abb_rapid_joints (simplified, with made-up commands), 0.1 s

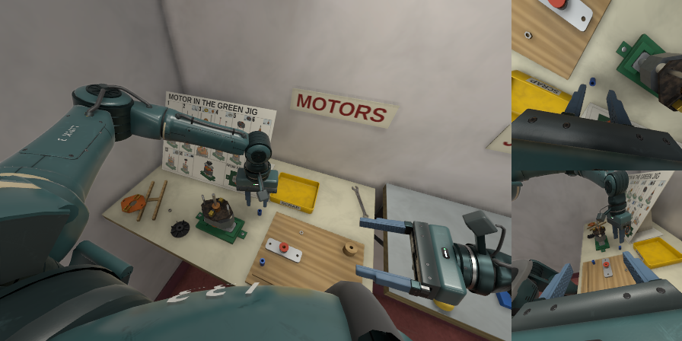R joints 54 70 -77 124 -39 34 -82, 340 -85 199, 1 95 -31, 100 -1 0, 92. L joints 87 41 -109 102 84 -70 81, 441 180 64, -1 0 -100, -33 95 0, 39. Torso joints 442. Base. Head 24 44. Camera 105 33 553, 66 29 -69, 41 -91 0
T_ROB_R: MoveAbsJ [54.1,69.6,-77.4,124.0,-38.6,34.2,-82.2], v10, fine, tool0;
T_ROB_R: g_MoveTo 91.9;
T_ROB_L: MoveAbsJ [87.3,41.3,-109.4,102.1,83.6,-70.0,81.3], v10, fine, tool0;
T_ROB_L: g_MoveTo 38.8;
Set_torso [441.6];
Set_base [0.0,0.0,0.0];
Set_head [24.1,44.0];

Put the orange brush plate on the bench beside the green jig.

T_ROB_R: MoveAbsJ [54.4,69.7,-77.4,124.2,-38.7,34.2,-81.7], v20, fine, tool0;
T_ROB_L: MoveAbsJ [93.1,47.7,-108.8,107.7,87.4,-73.9,87.1], v300, fine, tool0;
T_ROB_L: g_MoveTo 74.3;
Set_torso [439.6];
Set_head [24.1,43.9];
